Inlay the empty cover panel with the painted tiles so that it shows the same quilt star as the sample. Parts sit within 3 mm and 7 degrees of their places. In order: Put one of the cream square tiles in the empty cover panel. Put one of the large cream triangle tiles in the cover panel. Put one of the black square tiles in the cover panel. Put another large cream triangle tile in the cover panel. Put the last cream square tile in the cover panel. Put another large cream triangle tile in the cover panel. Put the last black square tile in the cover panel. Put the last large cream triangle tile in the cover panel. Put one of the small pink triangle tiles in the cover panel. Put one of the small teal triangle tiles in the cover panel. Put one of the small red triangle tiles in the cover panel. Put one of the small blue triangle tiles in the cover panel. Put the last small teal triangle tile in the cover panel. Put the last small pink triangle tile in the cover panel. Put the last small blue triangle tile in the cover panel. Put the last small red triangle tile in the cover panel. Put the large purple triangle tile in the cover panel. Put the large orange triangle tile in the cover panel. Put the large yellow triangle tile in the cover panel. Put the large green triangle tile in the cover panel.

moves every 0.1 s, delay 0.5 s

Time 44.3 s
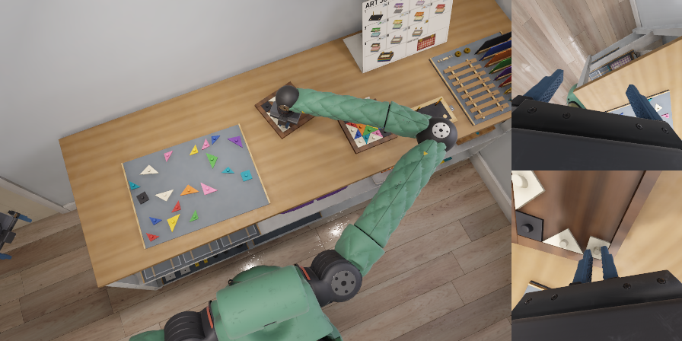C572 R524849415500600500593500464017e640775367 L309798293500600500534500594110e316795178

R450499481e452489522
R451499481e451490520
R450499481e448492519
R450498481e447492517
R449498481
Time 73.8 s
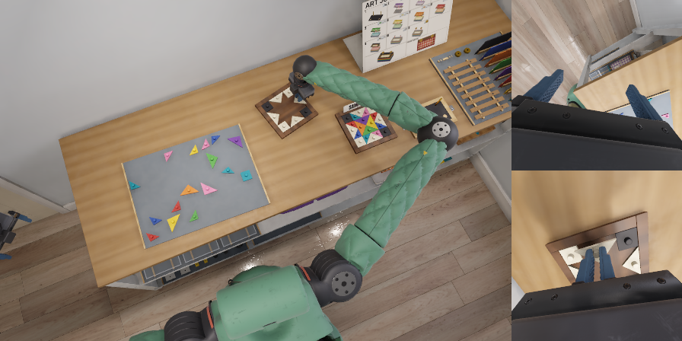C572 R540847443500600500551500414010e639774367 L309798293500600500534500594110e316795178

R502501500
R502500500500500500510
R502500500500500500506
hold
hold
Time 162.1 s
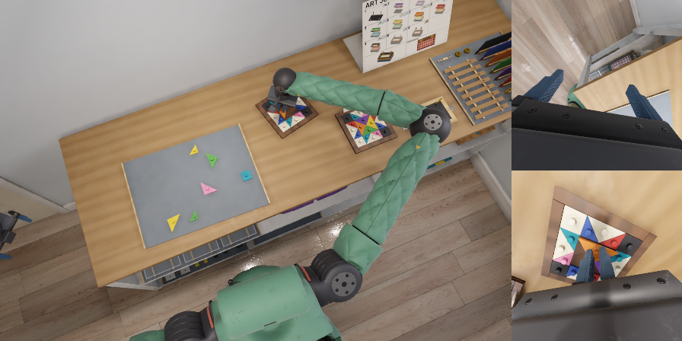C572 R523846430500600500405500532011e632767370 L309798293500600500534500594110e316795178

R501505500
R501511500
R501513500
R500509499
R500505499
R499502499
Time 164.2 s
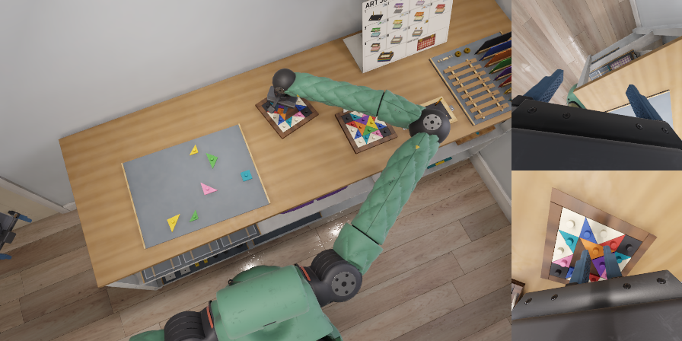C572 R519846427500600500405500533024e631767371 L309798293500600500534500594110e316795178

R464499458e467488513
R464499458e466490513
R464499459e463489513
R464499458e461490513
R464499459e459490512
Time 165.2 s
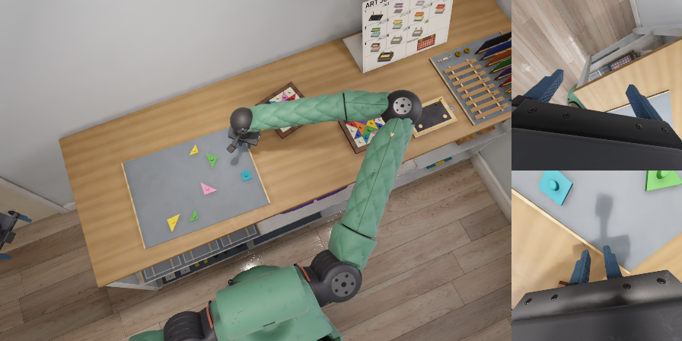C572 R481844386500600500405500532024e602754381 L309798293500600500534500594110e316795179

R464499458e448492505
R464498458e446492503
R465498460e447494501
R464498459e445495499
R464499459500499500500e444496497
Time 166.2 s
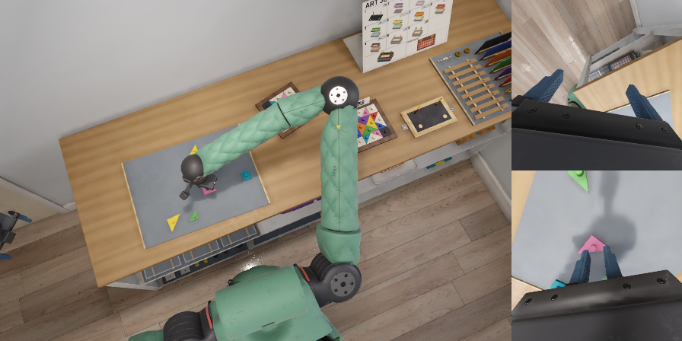C572 R444844346501600500405500532024e558743384 L309798293500600500534500594110e316794179

R472499468e457502489
R480502476499500501500e467505492
R487505484
R495504492
hold
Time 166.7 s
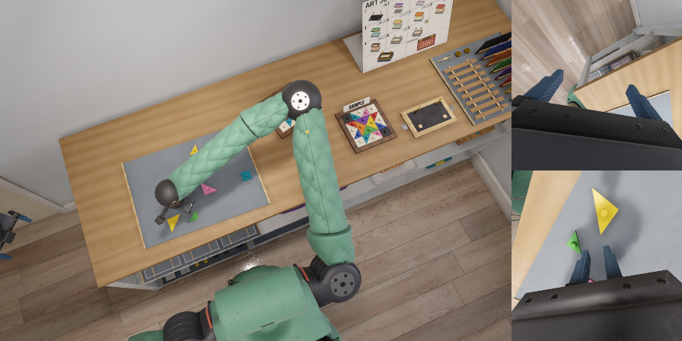C572 R423844324501600501405501531024e526740378 L309798293500600500534500594110e315794179

R501499499
hold
R501500499
R501508500
R501517500
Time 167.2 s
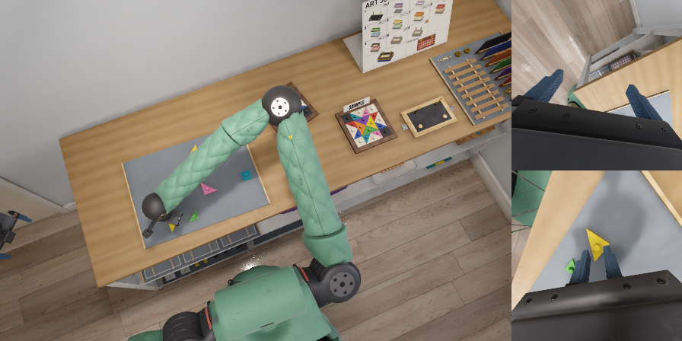C572 R417846317500600500405500531024e517740376 L309798294500600500534500594110e315794179

R502516500
R501508500
R501502499
hold
hold
R501499500500500500476
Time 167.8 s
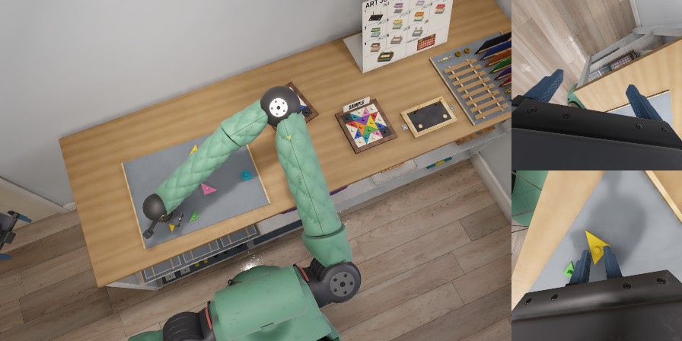C572 R417851317500600500405500531024e515743376 L309798293500600500534500594110e315794179

hold
hold
R501498499
R501497499
R502489499
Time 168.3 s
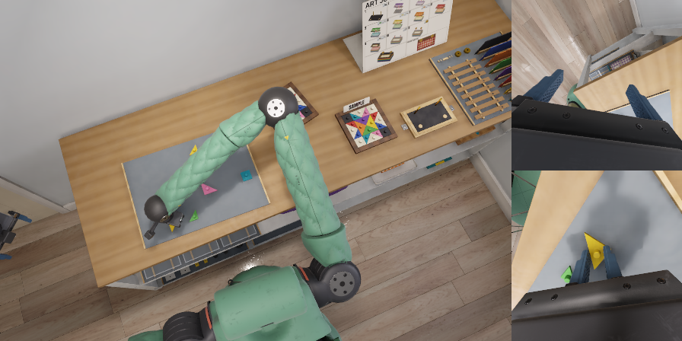C572 R417853317500600500405500531024e514743377 L309798293500600500534500594110e315794179

R503480501
R510478509500498500500
R518483518500495500500
R529490529500493500500
R535495536500492500500
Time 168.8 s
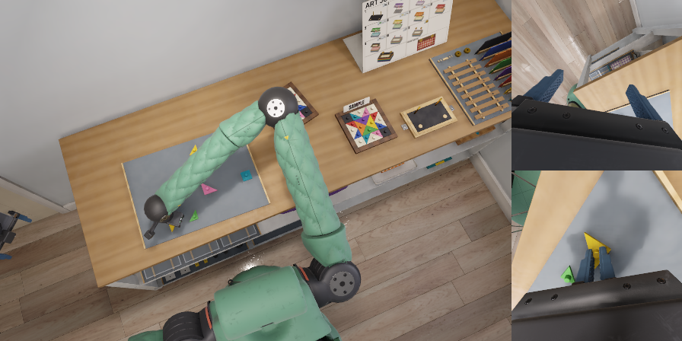C572 R417852317500600500405500531011e515743376 L309798293500600500534500594110e315794179

R540498540500491500500
R540499540501491500500
R539499540501491500500e549510511
R539498540500491500500e549510508
R539498540500491500500
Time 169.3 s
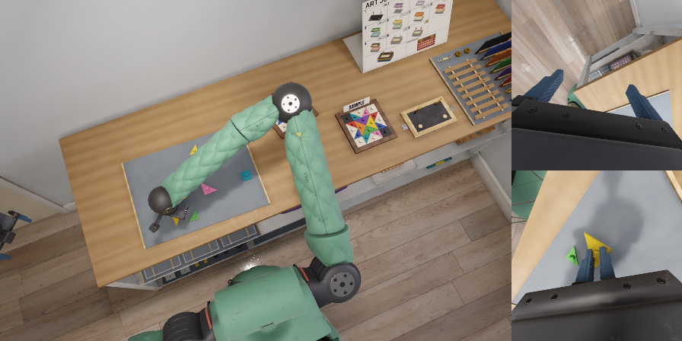C572 R423845323500600500403500525011e526741379 L309798293500600500534500594110e315794179

R539499540500491500500
R539499540501491499500
R539499540501491499500
R538498539500491500500e545513498
R539499540500491500500
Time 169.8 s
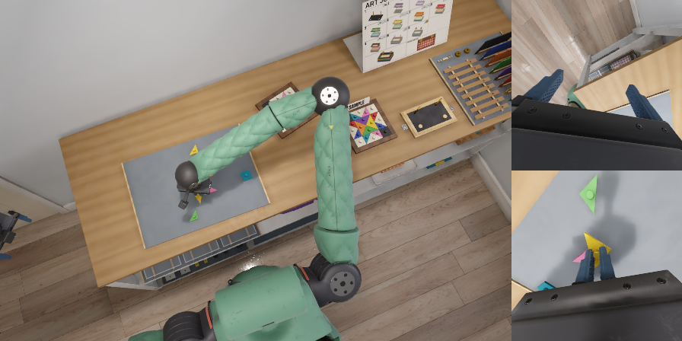C572 R443844344500600500400500509011e555746386 L309798293500600500534500594110e316794179

R539498539501491500500
R539499539501491500500
R539499539500491500500e538514493
R539499540500491500500e534514492
R538498540500491500500e533513491
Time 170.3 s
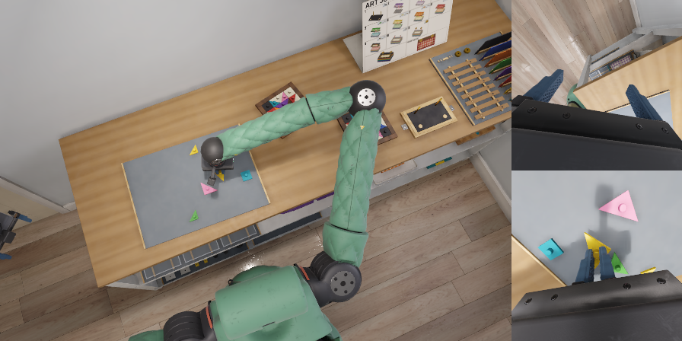C572 R465844367500600499400500491011e588754385 L309798293500600500534500594110e316795179

R539499540501491499500e533514491
R539499540501491500500e529514491
R540499541501491500500e527514491
R540499541500491500500e524514491
R539499540500491500500e521511491
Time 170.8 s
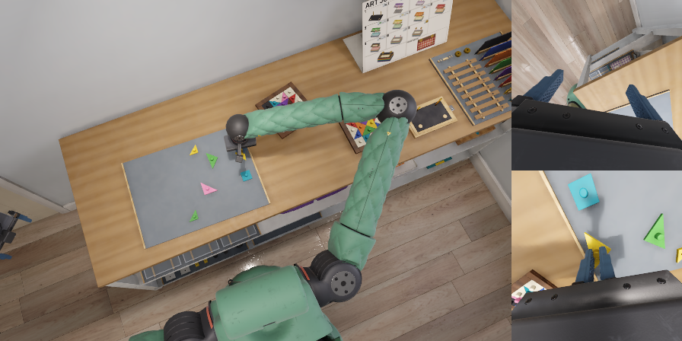C572 R485844388500600499403499475011e611761380 L309798293500600500534500594110e316795179

R539499540500491500500
R539498540501491500500
R539499539501491500500
R539499539501491499500
R535499536500492499500e507506497
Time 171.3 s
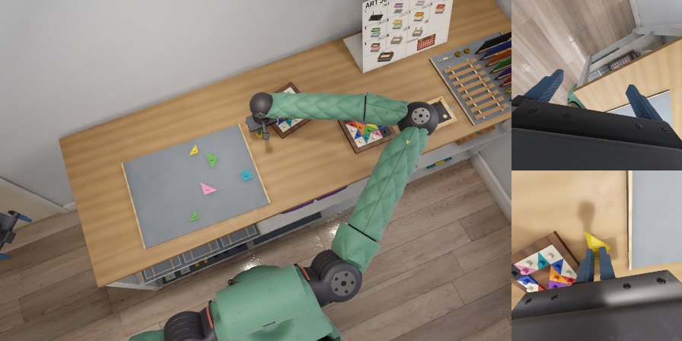C572 R503844407500600500408500461010e624767375 L309798293500600500534500594110e316795178

R531500531500493500500e504504498
R523504523500495500500
R516508515501497500500
R508506507
hold
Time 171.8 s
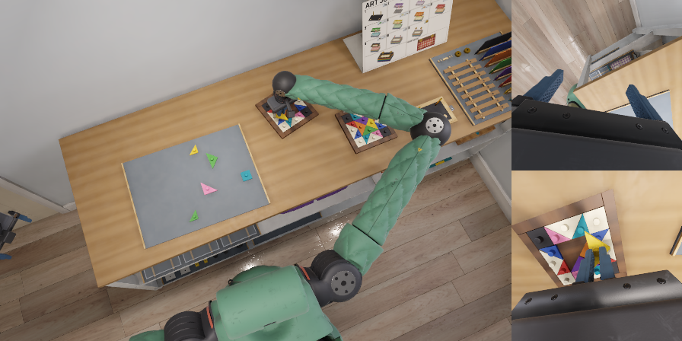C572 R525844429500600500416500445010e636774369 L309798293500600500534500594110e316795178

hold
hold
hold
R501505499
R501511498500501500500
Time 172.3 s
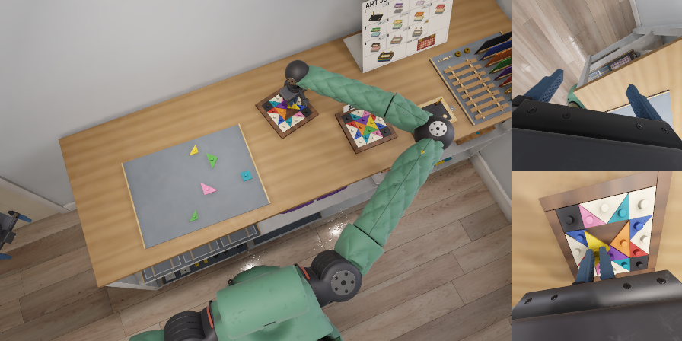C572 R533847438500600500420500440010e638776368 L309798293500600500534500594110e316795178

R501513498
R501509499
R502505501
hold
R503504502
hold
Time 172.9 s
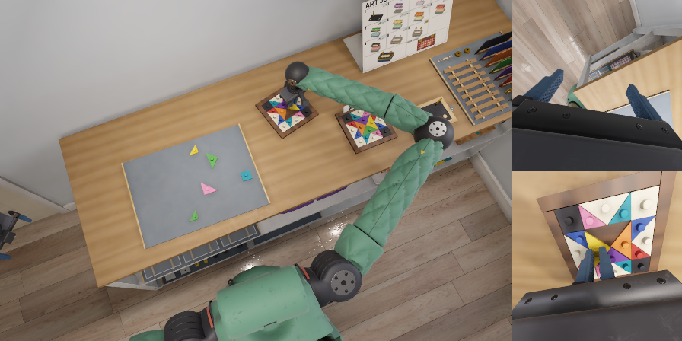C572 R533849438500600500420500440010e638776368 L309798293500600500534500594110e316795178

hold
R502498500
R501493499
R501488499
R500485498
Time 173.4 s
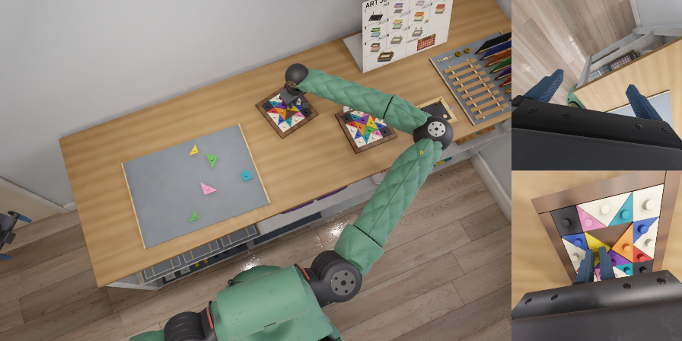C572 R533851438500600500420500440010e638777369 L309798293500600500534500594110e316795179

R501489498
R501496499
hold
hold
R501506500e493499505
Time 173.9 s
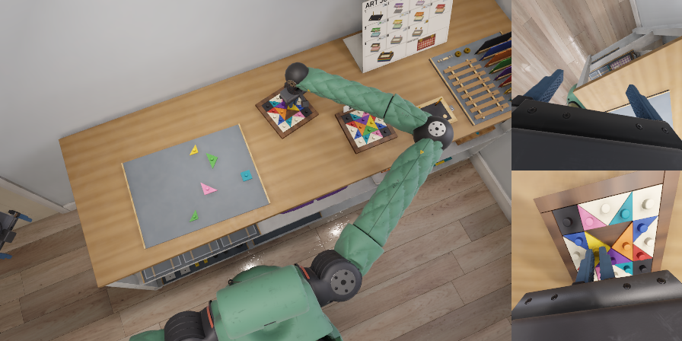C572 R534849438500600500420500440010e638776368 L309798294500600500534500594110e316795179

R501511500e495500504
R501511500
R501509499
R502505500
R502504501
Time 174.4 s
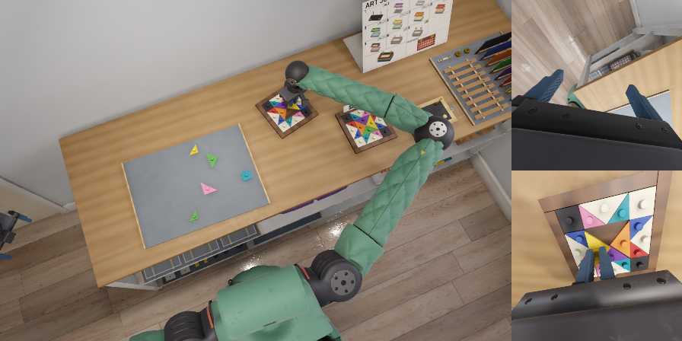C572 R533847438500600500420500440010e638776368 L309798294500600500534500594110e316795178

hold
R502505501
hold
hold
R502499500
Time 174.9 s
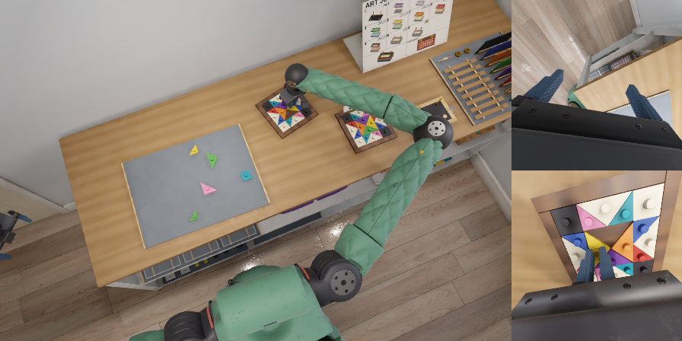C572 R533851438500600500420500440010e638777369 L309798293500600500534500594110e316795178

R501493499
R501488499
R501485498
hold
R501496499
hold
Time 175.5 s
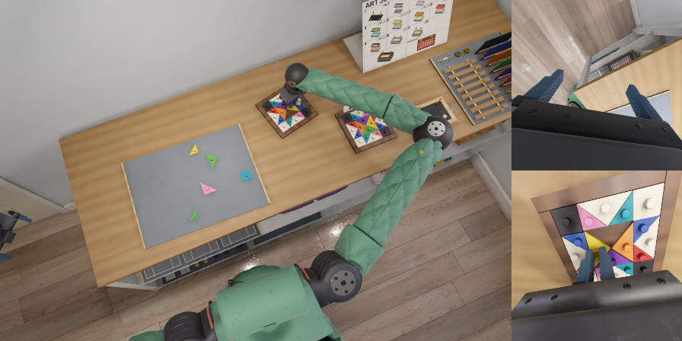C572 R533851438500600500420500440010e638777369 L309798294500600500534500594110e315795179

R501499500
R501500499
R501505499
R501510500
R501511500
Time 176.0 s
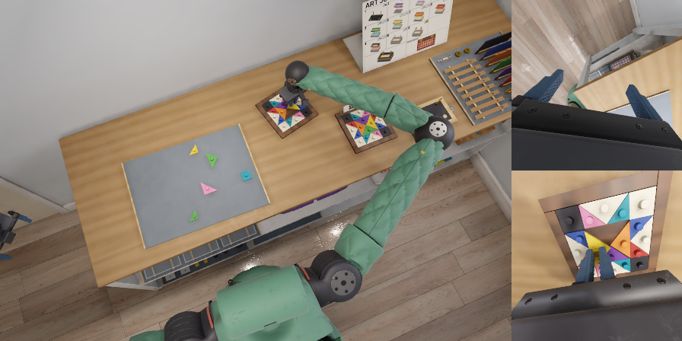C572 R533847438500600500420500440010e638776368 L309798293500600500534500594110e316795178

R501509500
R502505500
R503504501
hold
hold
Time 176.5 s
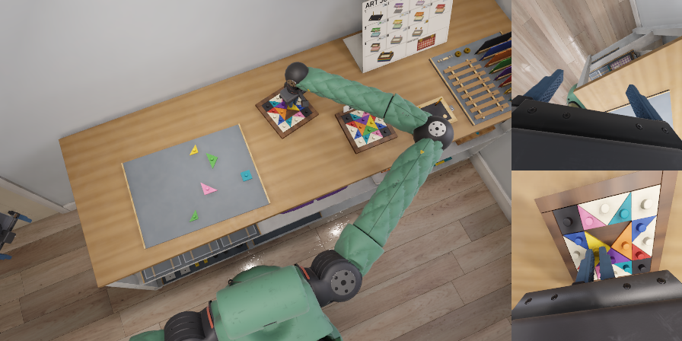C572 R533851438500600500420500440010e638777369 L309798293500600500534500594110e316795178

R502505501
hold
hold
R502499500e496496502
R502493499
R501488499
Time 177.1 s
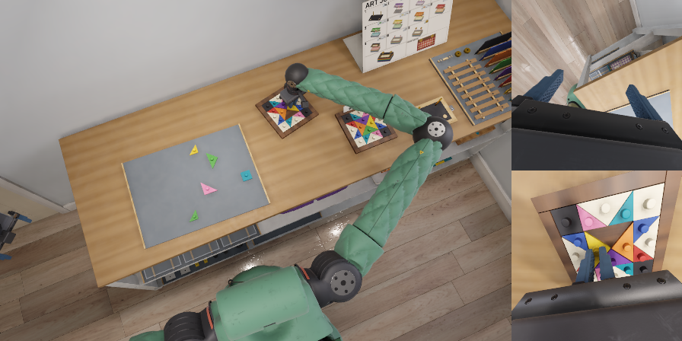C572 R533851438500600500420500440010e638778369 L309798293500600500534500594110e316795179

R501486498
R501490498
hold
hold
hold
R501503500
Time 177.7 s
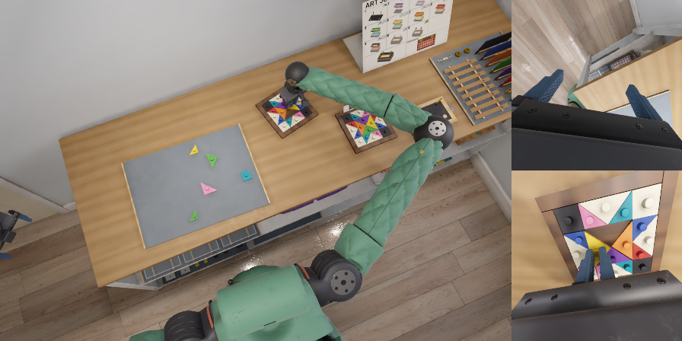C572 R533848438500600500420500440010e638776368 L309798294500600500534500594110e316795179

R501506499
R501508499
R501508500
R501506501
R502502501
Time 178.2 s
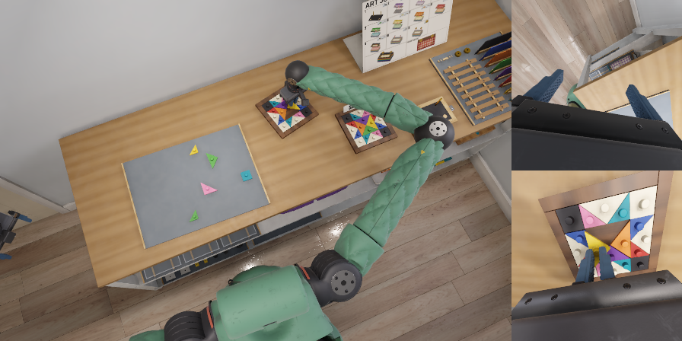C572 R533848438500600500420500440010e638776368 L309798293500600500534500594110e316795178

R502500501
hold
hold
hold
R501500499500500500510
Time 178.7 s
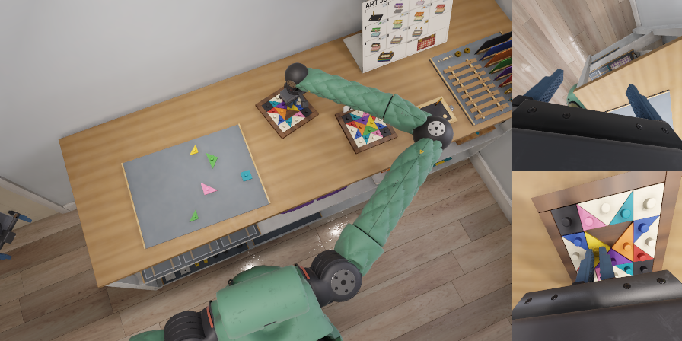C572 R533851438500600500420500440010e638777369 L309798293500600500534500594110e316795178

R501500499500500500507
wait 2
R501493500
R501484500
R496480495500500500506
R486483488e490490505
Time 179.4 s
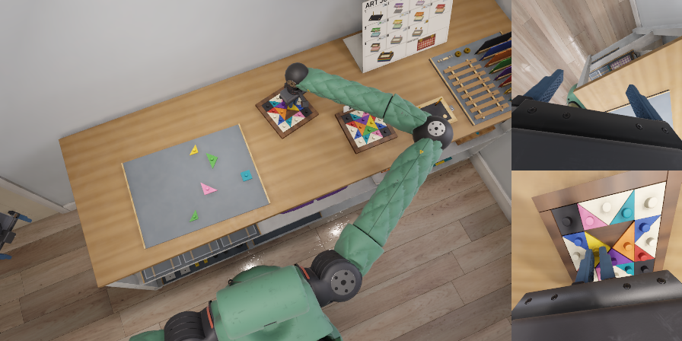C572 R533852438500600500420500440017e638777369 L309798293500600500534500594110e316795178

R473489479e484490509
R463495472e478491513
R458499468e474491515
R455499466e471490516
R456499466e470491516
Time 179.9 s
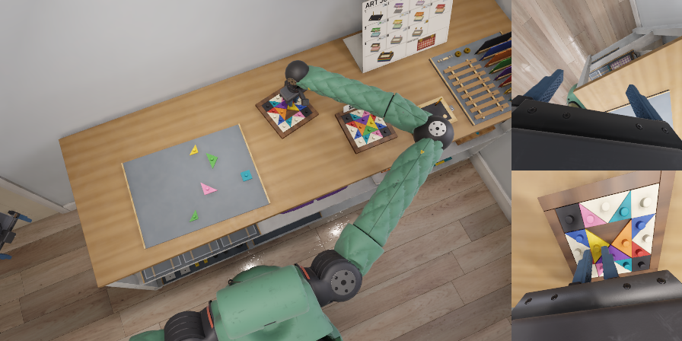C572 R533847438500600500420500440017e638776369 L309798293500600500534500594110e316795178

R455499465e467491517
R456499466e463490517
R455499466e463490516
R455499465e460492516
R455498466e458492516
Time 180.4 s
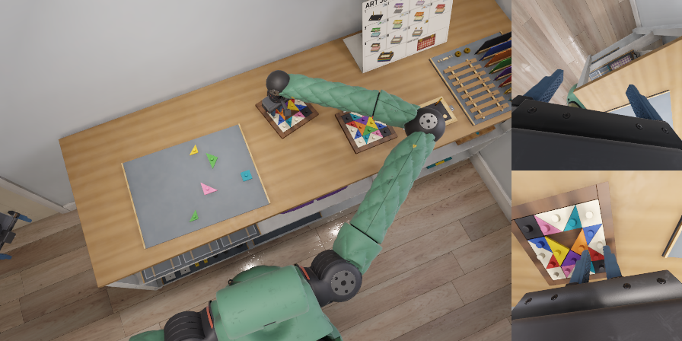C572 R511844423501600500420501440023e625769375 L309798293500600500534500594110e316795178

R455499466500499501500e456492515
R456499466e453493514
R456499466e452492512
R456498466
R459499468
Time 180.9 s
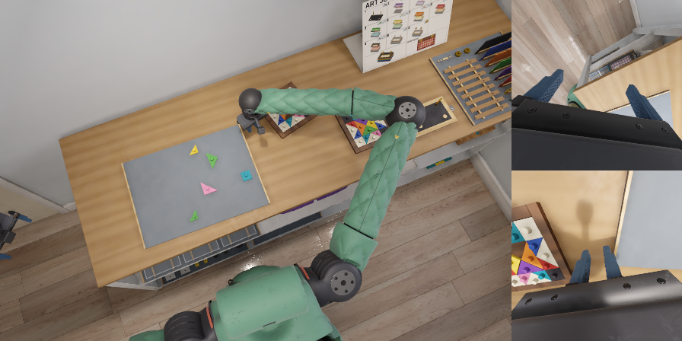C572 R490845407501600500420501440023e611765381 L309798293500600500534500594110e316795179

R463499471
R471500477
R480504484
R489505491e481501503
hold
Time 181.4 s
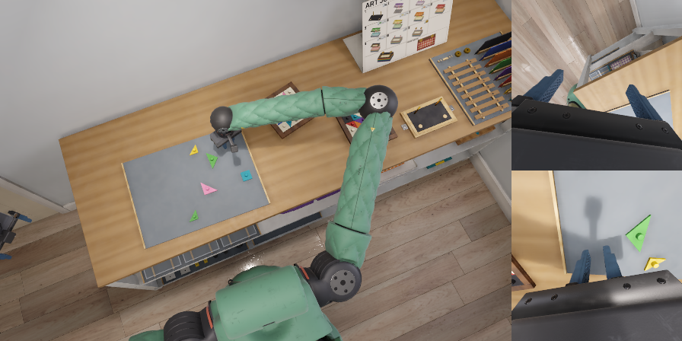C572 R464844388500600500420500440023e584759388 L309798293500600500534500594110e316795179

R501499499
R502499499
hold
R501504500
R502513500
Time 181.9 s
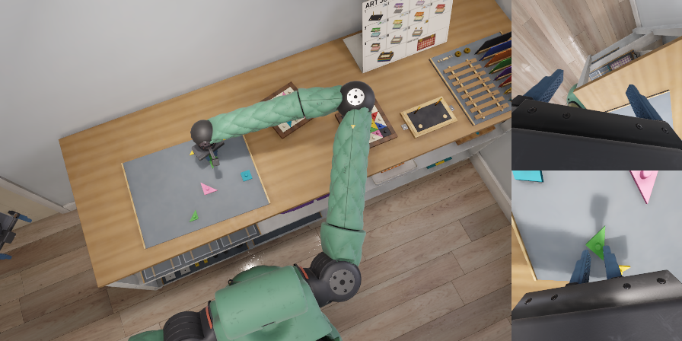C572 R451846379500600500420500440023e573757389 L309798294500600500534500594110e316795179

R502517499
R502512499
R501505499
hold
R501499499500500500477
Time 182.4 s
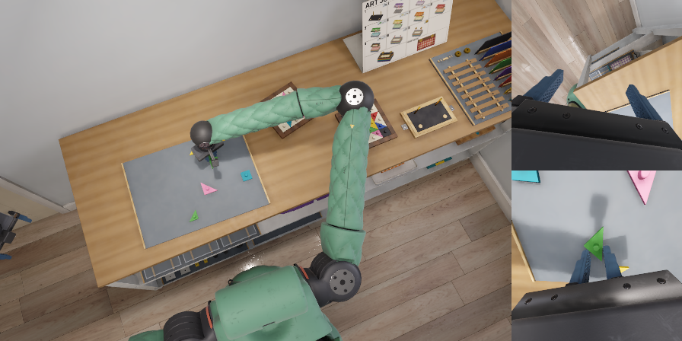C572 R451848379500600500420500440023e573759390 L309798293500600500534500594110e316795179

hold
hold
R501499500
R501494500
R501485500
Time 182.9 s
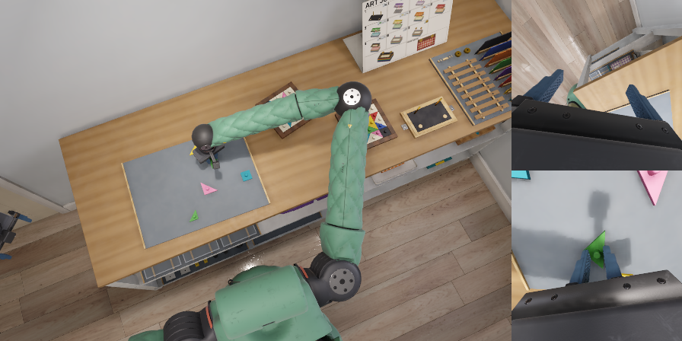C572 R452853379500600500420500440023e573761391 L309798293500600500534500594110e316795179

R506479503500496500500
R516480509500490500500
R528486516500484500500e527503497
R538493522500477500500e536507496
R545497527500473500500
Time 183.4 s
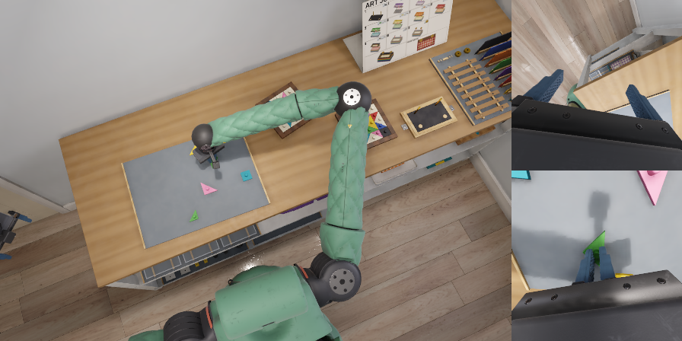C572 R452852379500600500420500440011e573761391 L309798293500600500534500594110e316795179

R545499528500472500500
R545498528500471500500
R546499528500471500500e538516492
R545499528500472500500e537513490
R545498528500472500500e535513489
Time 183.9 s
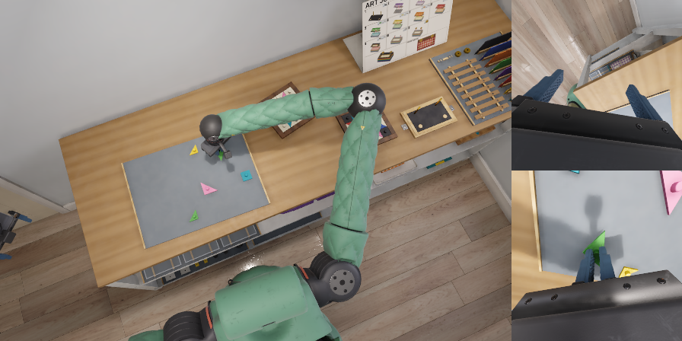C572 R464845387500600500440500420011e590761388 L309798293500600500534500594110e316795179

R545499528500471500500e532514489
R545499528501471500500e532514488
R545499527501472500500e531513487
R546499528500472499500e529513487
R545499528500471499500e525513488
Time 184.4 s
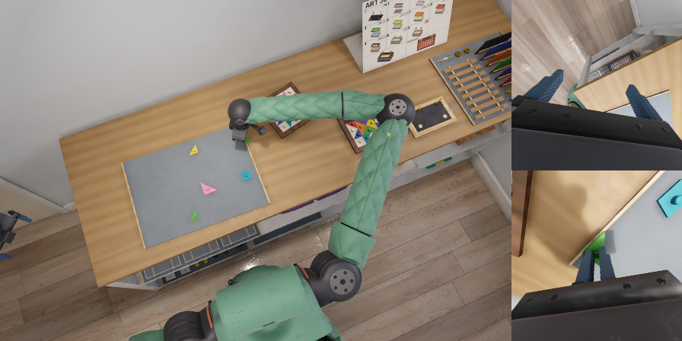C572 R487844401500600500486500401011e613769382 L309798293500600500534500594110e316795178

R545499528500471500500e525513487
R542499526500473500500e522512488
R540499524500475500500e518508489
R531501519501480500500
R522506513501486500500
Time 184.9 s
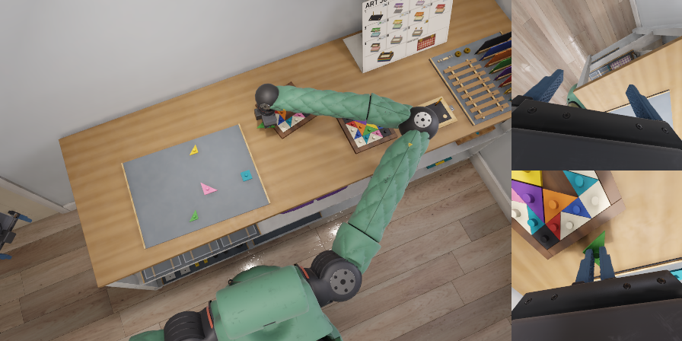C572 R508844415500600500532500405011e628774375 L309798293500600500534500594110e316795178

R513508507500492499500
hold
R502501500
hold
hold
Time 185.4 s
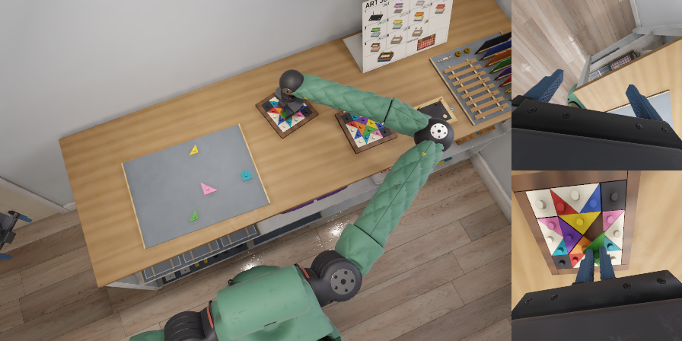C572 R530845428500600500573500431011e641781367 L309798293500600500534500594110e316795178

R501505500
R501510500500501501500
R501511500
R501508500
R501505499
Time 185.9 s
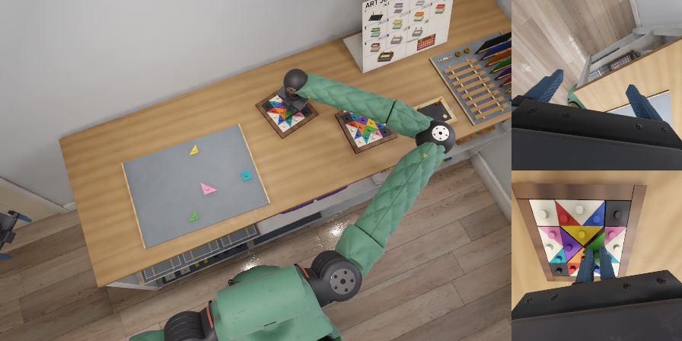C572 R532847429501600500576499435011e641781367 L309798293500600500534500594110e316795178

R501503499
hold
hold
hold
R501499499500500500510
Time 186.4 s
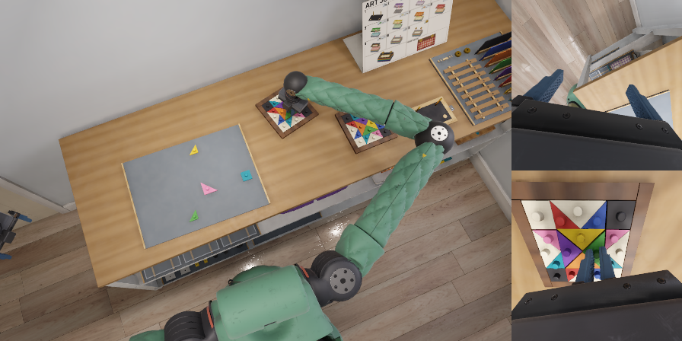C572 R532852430500600500575500434011e641783367 L309798293500600500534500594110e316795178

R501499499500500500506
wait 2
R501494500
R501484500
R501476500501500500533
R501474500
